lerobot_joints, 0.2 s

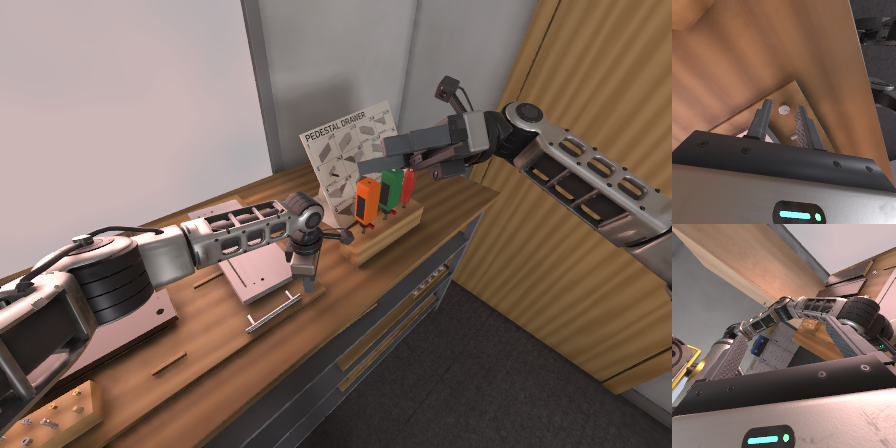R joints 55 50 -44 97 146 -67 -27, 429 -93 380, -15 98 -8, 77 7 -64, 110. L joints 68 7 -87 62 70 -80 -45, 500 15 34, 0 0 -100, -98 19 0, 33. Torso joints 479. Base. Camera 124 -8 540, 75 -8 -66, -10 -99 0
{"right_j1.pos": 55.4, "right_j2.pos": 49.6, "right_j3.pos": -44.4, "right_j4.pos": 96.9, "right_j5.pos": 145.8, "right_j6.pos": -67.2, "right_j7.pos": -27.4, "right_grip.pos": 100, "left_j1.pos": 67.8, "left_j2.pos": 6.9, "left_j3.pos": -87.3, "left_j4.pos": 61.7, "left_j5.pos": 70.4, "left_j6.pos": -79.8, "left_j7.pos": -44.8, "left_grip.pos": 30, "t1.pos": 478.9, "forward.pos": 0.0, "left.pos": 0.0, "turn_left.pos": 0.0}

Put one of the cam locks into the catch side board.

{"right_j1.pos": 55.4, "right_j2.pos": 49.6, "right_j3.pos": -44.4, "right_j4.pos": 96.9, "right_j5.pos": 145.8, "right_j6.pos": -67.2, "right_j7.pos": -27.4, "right_grip.pos": 100, "left_j1.pos": 67.6, "left_j2.pos": 6.7, "left_j3.pos": -87.3, "left_j4.pos": 61.1, "left_j5.pos": 70.2, "left_j6.pos": -79.5, "left_j7.pos": -45.1, "left_grip.pos": 30, "t1.pos": 478.9, "forward.pos": 0.0, "left.pos": 0.1, "turn_left.pos": 0.0}
